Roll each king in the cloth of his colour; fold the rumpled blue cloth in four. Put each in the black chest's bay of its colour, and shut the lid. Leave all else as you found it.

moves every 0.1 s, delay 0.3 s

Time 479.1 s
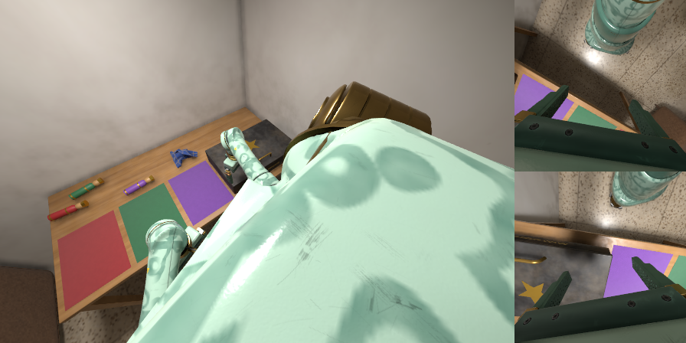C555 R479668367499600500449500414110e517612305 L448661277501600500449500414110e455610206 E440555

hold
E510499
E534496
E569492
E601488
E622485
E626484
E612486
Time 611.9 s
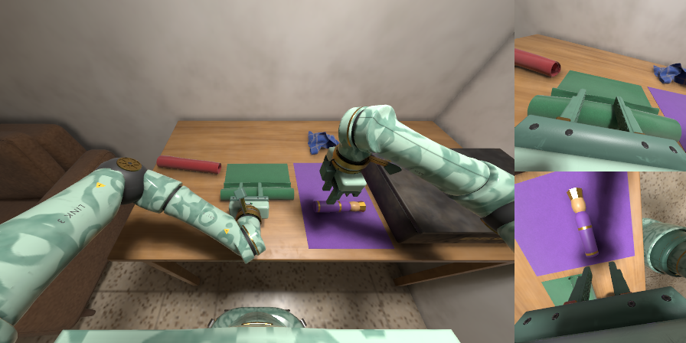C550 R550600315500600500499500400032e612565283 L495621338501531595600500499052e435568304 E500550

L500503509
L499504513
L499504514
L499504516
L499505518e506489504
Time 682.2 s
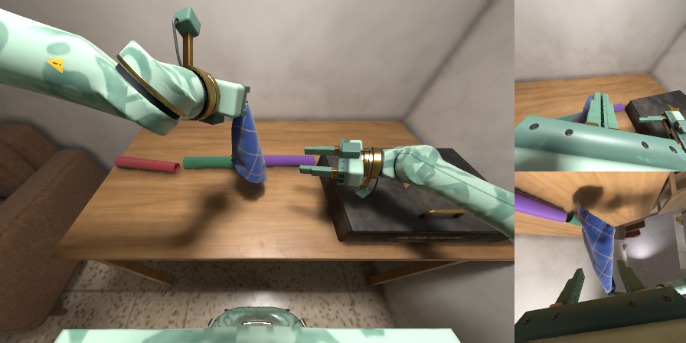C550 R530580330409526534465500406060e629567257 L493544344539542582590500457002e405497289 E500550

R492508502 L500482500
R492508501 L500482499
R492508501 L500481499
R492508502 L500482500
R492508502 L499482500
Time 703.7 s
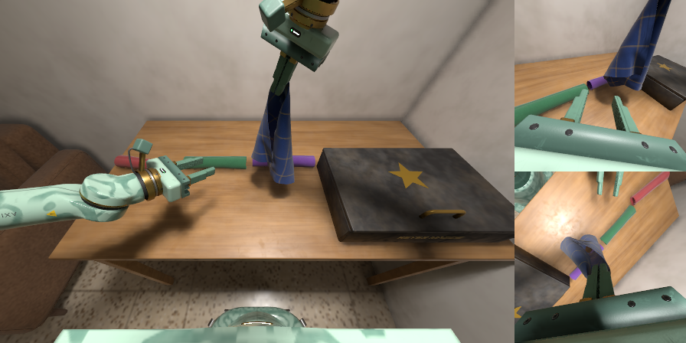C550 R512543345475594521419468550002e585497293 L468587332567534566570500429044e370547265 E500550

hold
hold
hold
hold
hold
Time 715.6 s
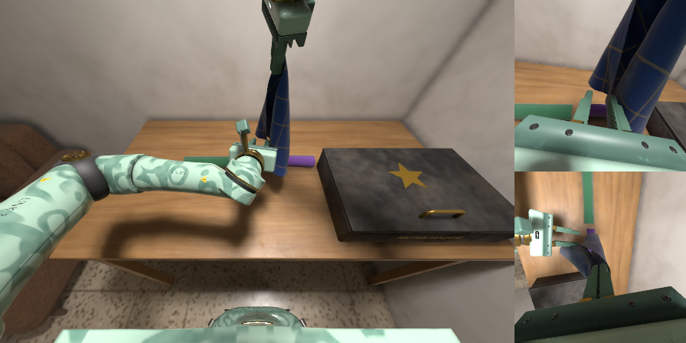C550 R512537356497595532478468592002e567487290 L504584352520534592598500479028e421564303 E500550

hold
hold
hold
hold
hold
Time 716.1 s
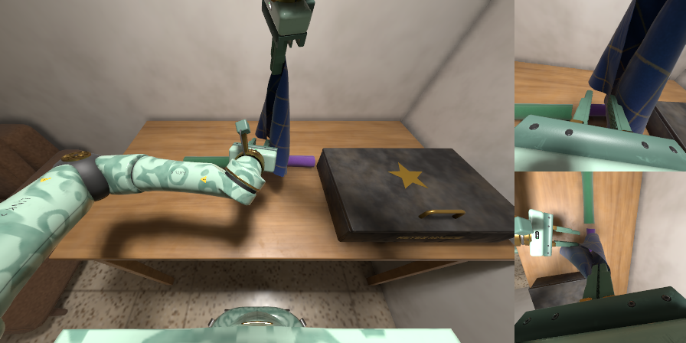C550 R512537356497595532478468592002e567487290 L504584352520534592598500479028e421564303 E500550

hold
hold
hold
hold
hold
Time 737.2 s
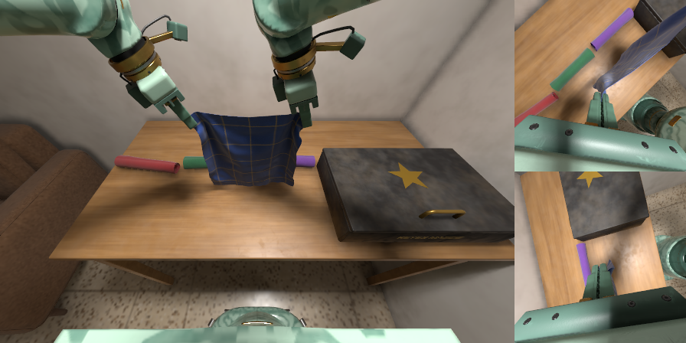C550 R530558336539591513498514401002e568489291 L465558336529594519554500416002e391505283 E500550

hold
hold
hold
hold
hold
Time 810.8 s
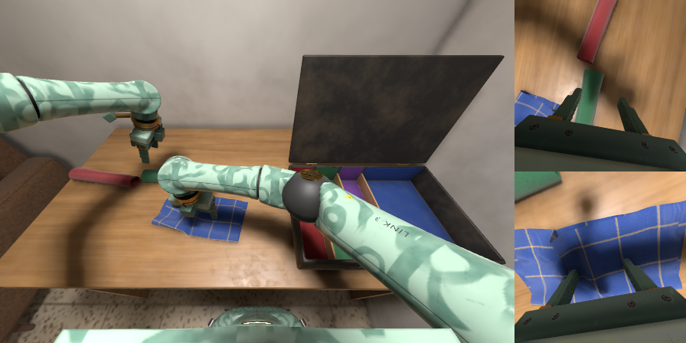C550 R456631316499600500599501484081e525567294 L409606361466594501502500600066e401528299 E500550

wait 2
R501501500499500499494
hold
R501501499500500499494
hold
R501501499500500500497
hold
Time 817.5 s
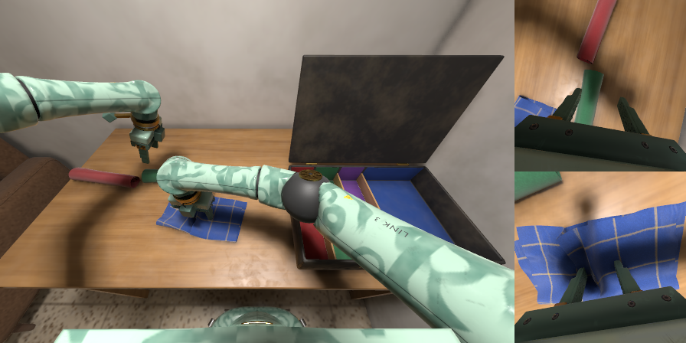C550 R456631316500600501599500484051e524566293 L409606361466594501502500600066e401528299 E500550

hold
R501501499500500499497
hold
hold
hold
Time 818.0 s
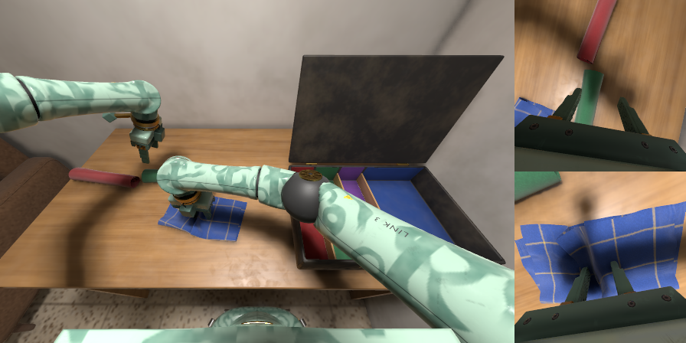C550 R456631316500600501599500484036e524566293 L409606361466594501502500600066e401528299 E500550

hold
hold
R500501500500500500494
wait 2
R501501499499500499494
hold
R501501499500500500497
hold
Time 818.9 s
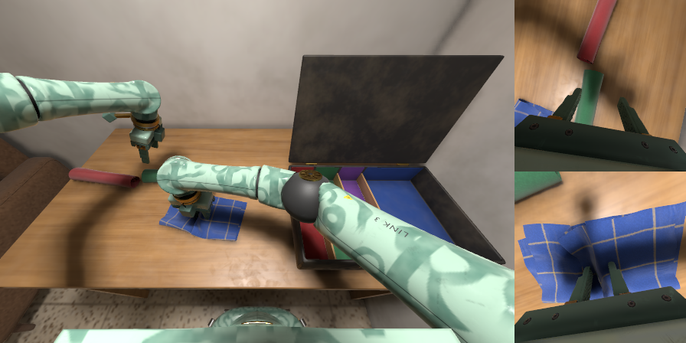C550 R456631316500600501599500484030e524566293 L409606361466594501502500600066e401528299 E500550

hold
hold
hold
R501501500500500499492
hold
R500501500500500500494
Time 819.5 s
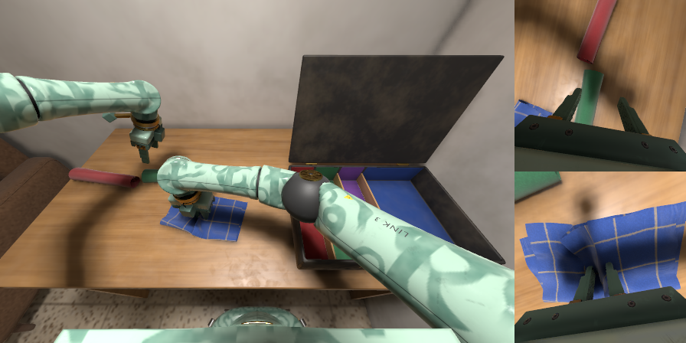C550 R456631316500600500599501484021e524566293 L409606361466594501502500600066e401528299 E500550

hold
R500501499500500500497
hold
hold
hold
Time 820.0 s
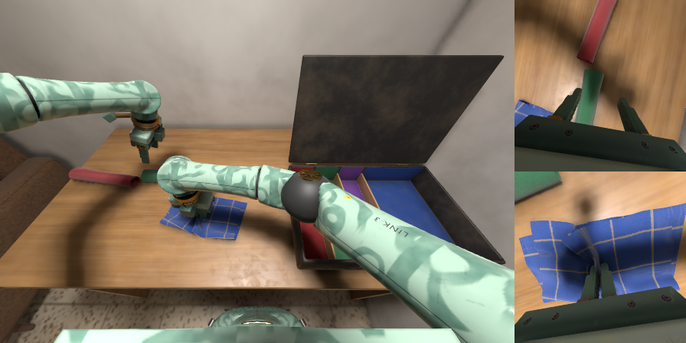C550 R456631316500600501599500484006e524566293 L409606361466594501502500600066e401528299 E500550

R500501499499500500497
hold
R500501499500500500500
hold
hold
R500499499
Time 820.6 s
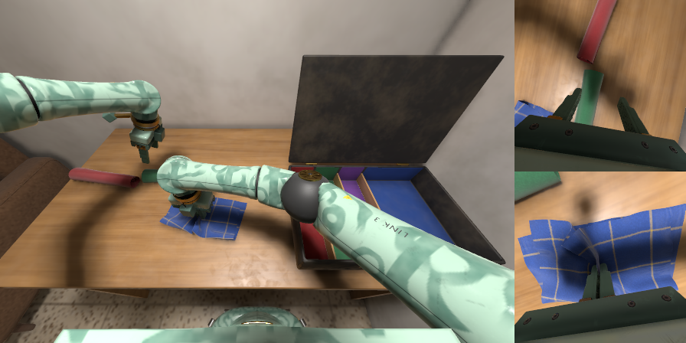C550 R456631316500600500599500484003e524566293 L409606361466594501502500600066e401528299 E500550

R500496499
R500493500
R500491500e501493504
R500490499e502492505
R500489499
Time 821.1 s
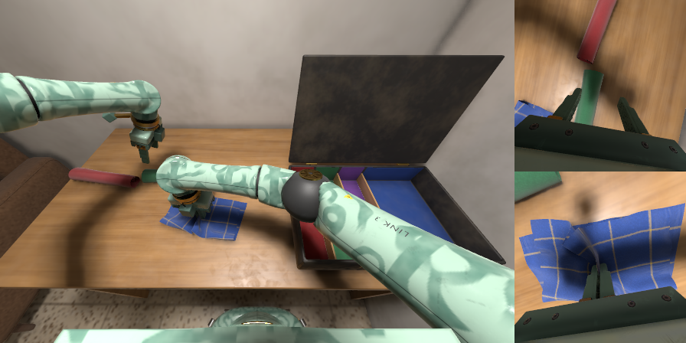C550 R456630316500600500599500484003e524566293 L409606361466594501502500600066e401528299 E500550

R500487500
R500485500
R500483499
R501483499
R501488500
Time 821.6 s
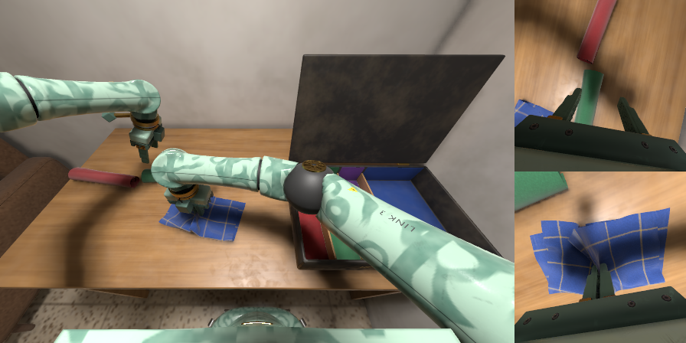C550 R456624316500600500599500484003e525562296 L409605361466594501502500600066e401528299 E500550

hold
hold
hold
R500491499
R500482499
R500477500
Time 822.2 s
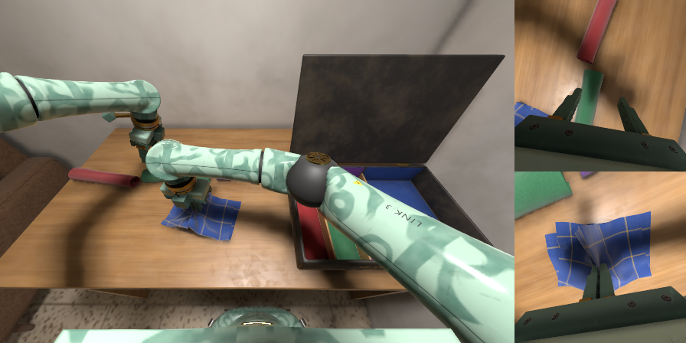C550 R456619315500600500599500484003e526559297 L409606361466594501502500600066e401528299 E500550

R500479500
R500479500
R500479499
R500480499
R500480500
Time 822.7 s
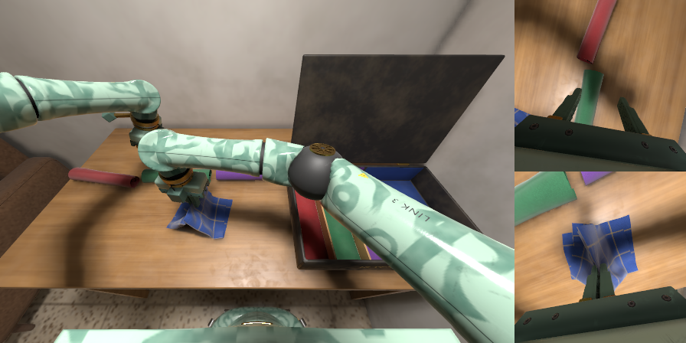C550 R456611316500600500599500484003e526555299 L409606361466594501502500600066e401528299 E500550

R500481499500502500500
R501481499500503500500
R502481500500504500500
R502481500500504500500
R502482500500504500500
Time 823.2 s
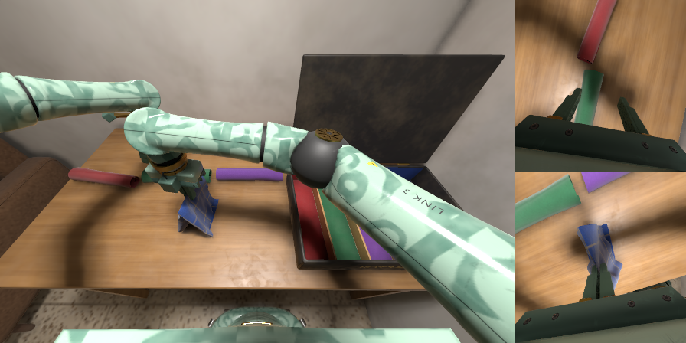C550 R456599315500600500598500482003e527547300 L409606361466594501502500600066e401528299 E500550

R502482500500504500500
R502483499500504500500
R502485499500504500500
R502490500
hold
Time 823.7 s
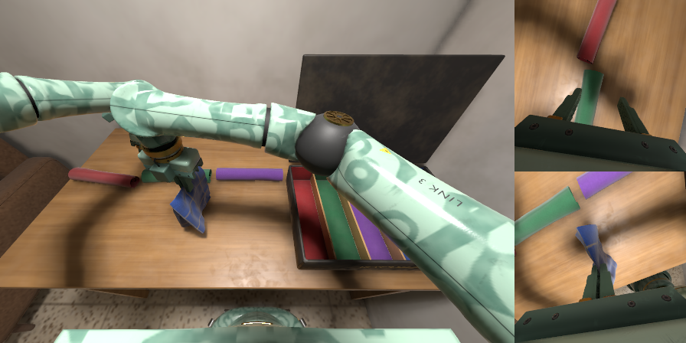C550 R457591316500600501597500476003e527542301 L409606361466594501502500600066e401528299 E500550

hold
hold
hold
R500499499
hold
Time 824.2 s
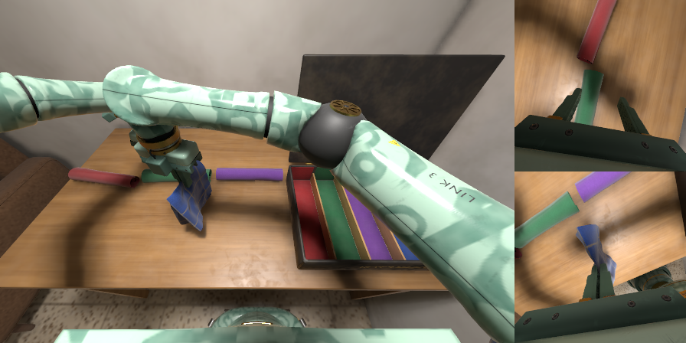C550 R457587315500600500596500473003e528539301 L409606361466594501502500600066e401528299 E500550

hold
hold
hold
R511491500501505500500
R522482500502510501500
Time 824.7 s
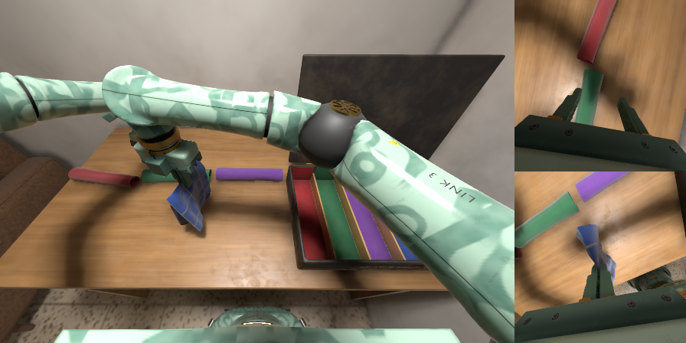C550 R457587315500600500596500473003e528539301 L409606361466594501502500600066e401528299 E500550

R528478501502512501500
R529479501502512500500
R529480501503512500500
R530481501503512500500
R531483502502512500500
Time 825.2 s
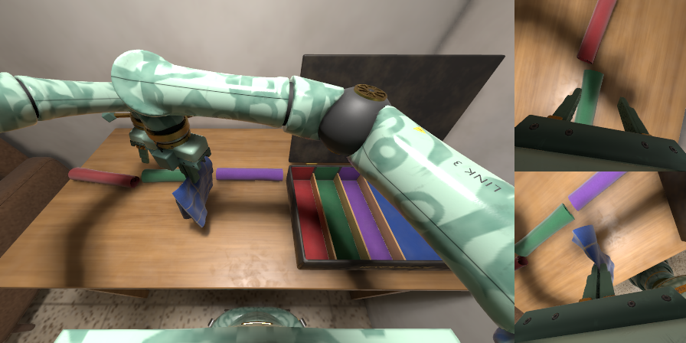C550 R464581316499600503593502462003e536534305 L409605361466594501502500600066e401528299 E500550

R532485502502512500500
R533488502502512500500
R534491502502512500500
R534494503502512501500
R535495503502511501500
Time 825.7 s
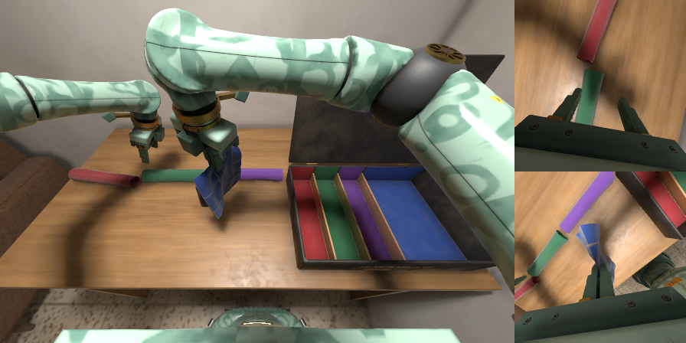C550 R480572316500600508582505443003e552524307 L409606361466594501502500600066e401528299 E500550

R537496503502510501500
R538495503502510501500
R539496503502510502500
R540497503502511501500
R541497504502511501500
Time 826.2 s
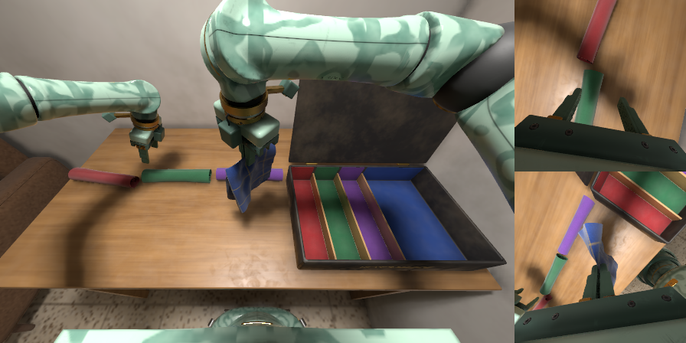C550 R499569318500599513569509428003e571519306 L409606361466594501502500600066e401528298 E500550

R541496504502510501500
R542497504502510501500
R542498504501510501500e537506483
R542498505501510501500
R542498505502510501500
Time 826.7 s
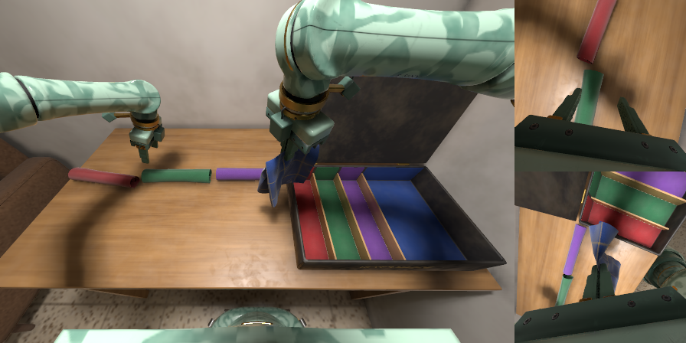C550 R522567320499598517552515416003e596518298 L409606361466594501502500600066e401528299 E500550

R541498505502510501500
R541498505502511501500
R540499505502511501500
R539499505502510502500
R538499505502508501500
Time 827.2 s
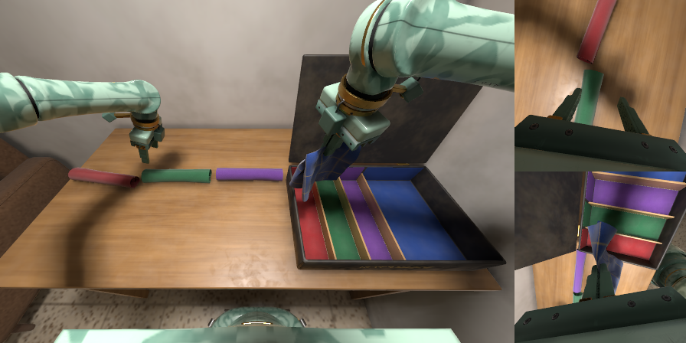C550 R542566323500598520537519409003e611521289 L409606361466594501502500600066e401528299 E500550

R539499505501506501500
R539500506501505501500
R539500507501505501500
R539500507501505501500
R539501506501506501500
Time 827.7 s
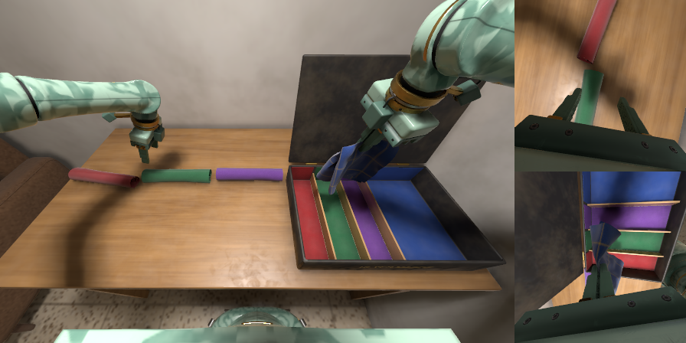C550 R565566326500597523521523405003e626526273 L409606361466594501502500600066e401528299 E500550

R537501506501506500500
R537500506501505500500
R534501506501505501500
R533502505501505501500
R530501504501505501500
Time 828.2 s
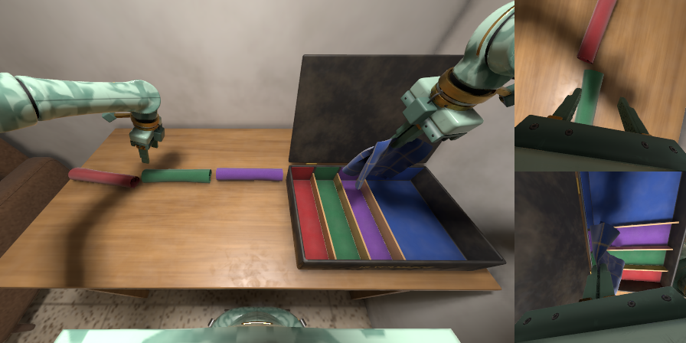C550 R583566329500597525512524404003e631530264 L409606361466594501502500600066e401528299 E500550

R528501503501505501500
R526502503
R524504503500502500500
R522506502
R521508502500501500500
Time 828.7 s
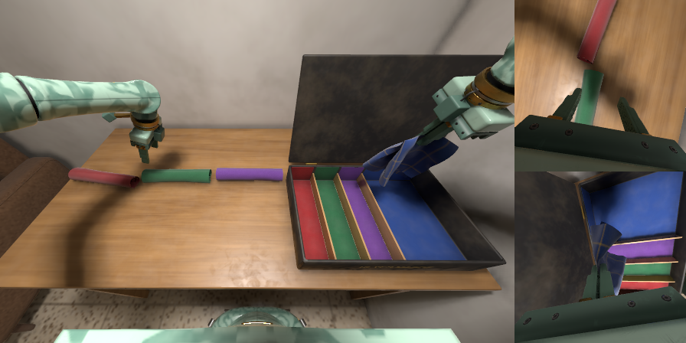C550 R600567332500597526503526403003e635533257 L409606361466594501502500600066e401528299 E500550

R520509501500501500500
R519510501
R517511501501501500500
R516513501501502500500
R515514500
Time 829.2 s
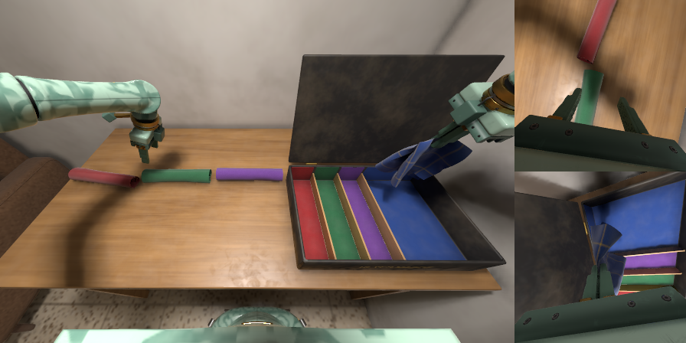C550 R612571333500597526501526403003e636535253 L409606361466594501502500600066e401528299 E500550

R512513499500501500500
R507508499
hold
hold
hold
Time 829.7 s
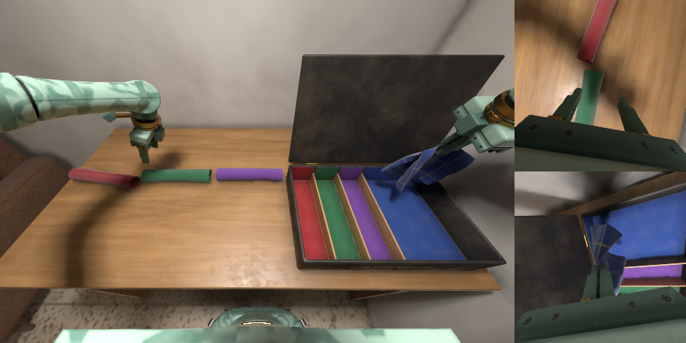C550 R620578334501597526499526403003e637536250 L409606361466594501502500600066e401528299 E500550

hold
hold
hold
hold
hold
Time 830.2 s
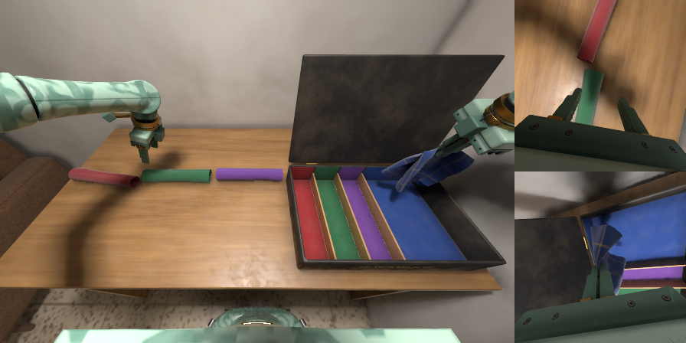C550 R621579334501597526499526404003e637537250 L409606361466594501502500600066e401528299 E500550

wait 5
R500504502503500500500
R500507504507500500500
R500508505509500500500
R500508506509500500500
R500509507509500500500
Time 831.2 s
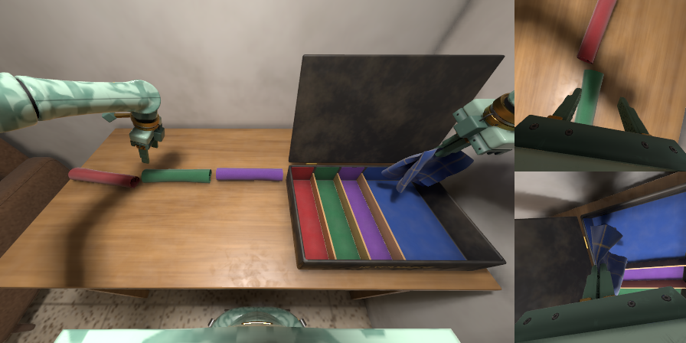C550 R621579334501596528499528404003e637537249 L409606361466594501502500600066e401528299 E500550

R500509507509500500500
R501509508509500500500
R500509508509500501500
R500509509508500500500
R500509510508500500500
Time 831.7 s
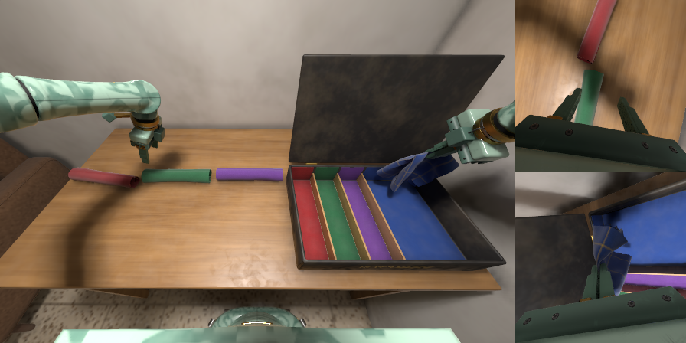C550 R621584338501591542499542409003e638538244 L409606361466594501502500600066e401528299 E500550

R499509511508500500500
R500509510508500500500
R500505506
R500501501502500500500
hold
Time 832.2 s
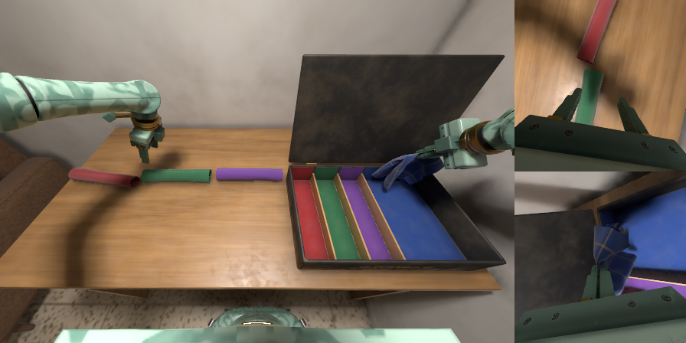C550 R621590343501583555499555417003e638539243 L409606361466594501502500600066e401528299 E500550

hold
hold
hold
hold
hold
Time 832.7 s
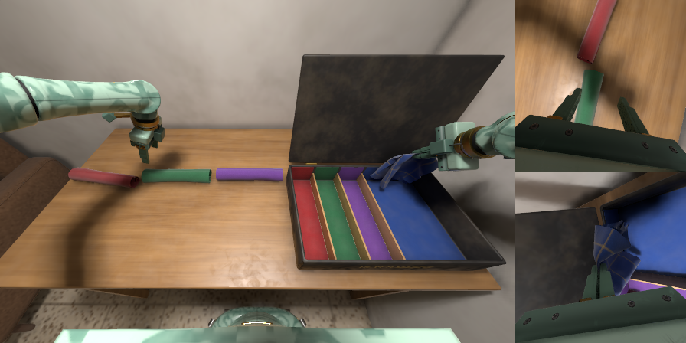C550 R621591345501581559499559419003e638540243 L409606361466594501502500600066e401528299 E500550

hold
R500508498
R500516497
R500516495
R500511493
R500505491
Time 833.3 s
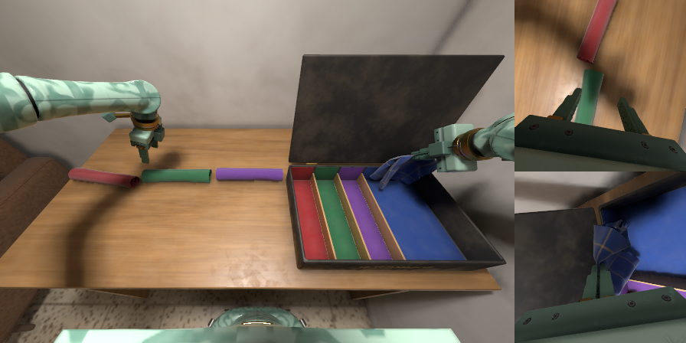C550 R621593344501581559499559419003e639540243 L409606361466594501502500600066e401528299 E500550

R500502489
R500500486499500500500
R500499484
R500499482499500500500
R500499482
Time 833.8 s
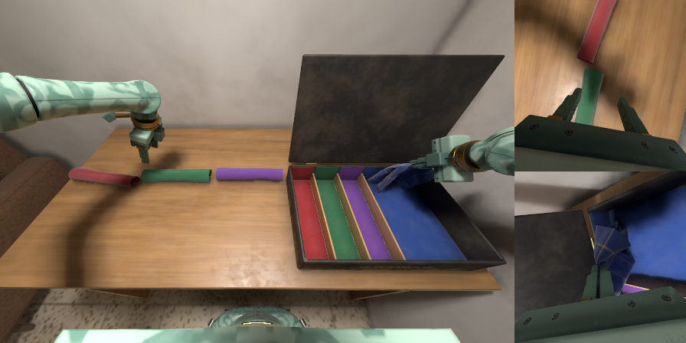C550 R621598339501581558499558419003e639540238 L409606361466594501502500600066e401528299 E500550

R500500482499500500500
R500501482498500500500
R500502481497500500500
R500502481497500500500
R499502481498500500500
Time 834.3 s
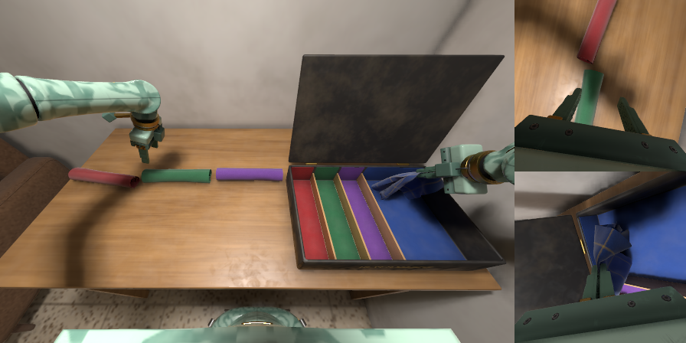C550 R621598330501582557499557418003e639538231 L409606361466594501502500600066e401528299 E500550

R500502481498500500500e500500485
R500504481497500501500
R500505482497500501500
R499508482496500500500
R499508483496500500500
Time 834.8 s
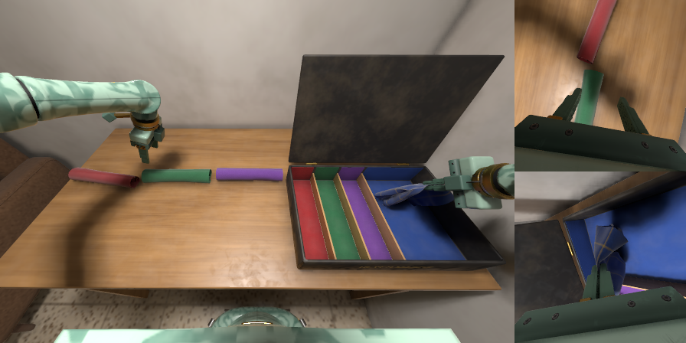C550 R621599321501584553499553416003e639537224 L409606361466594501502500600066e401528299 E500550

R500509484497500500500
R500510484497500500500
R500510485497500500500
R500511486496500500500
R500512488496500500500
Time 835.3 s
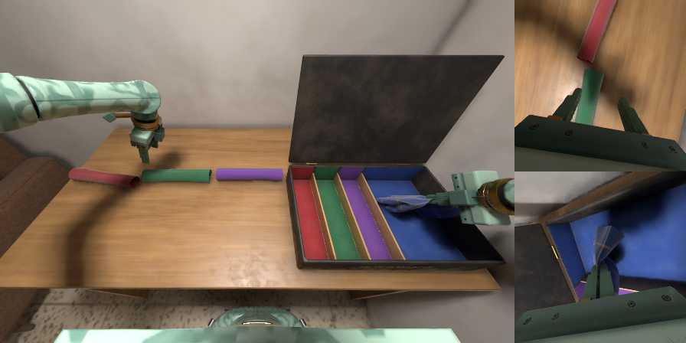C550 R621604312501588548499548412003e639536219 L409606361466594501502500600066e401528299 E500550

R500513488496500500500
R500513489496500500500
R500513490496500500500
R500508494
hold
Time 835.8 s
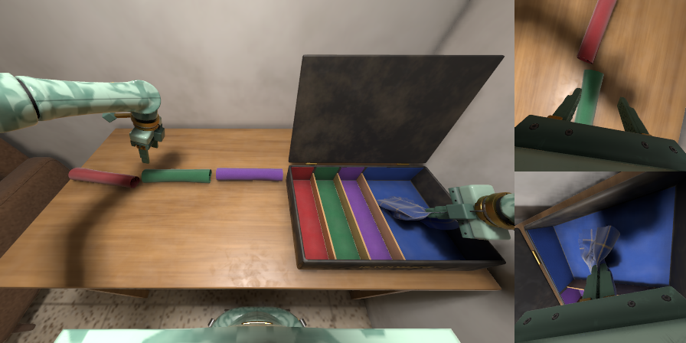C550 R621610306501591542499542409003e638535217 L409606361466594501502500600066e401528299 E500550

hold
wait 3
R500503497498500500500
R500507494497500500500
R500509493496500500500
R500509492496500500500
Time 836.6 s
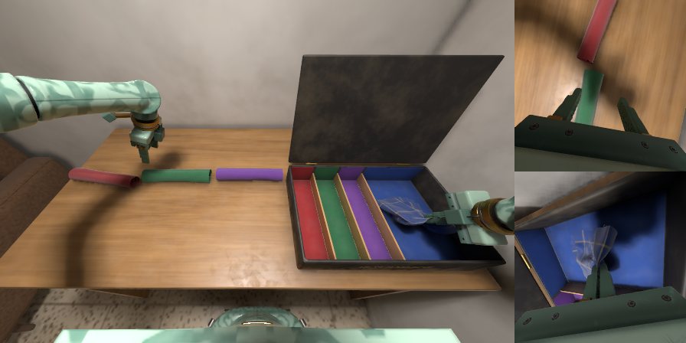C550 R621614303501592538499538408003e638535218 L409606361466594501502500600066e401528299 E500550

R499509492496500500500
R500510493496500500500
R500511493495500500500
R500512492494500500500
R500512492494500500500
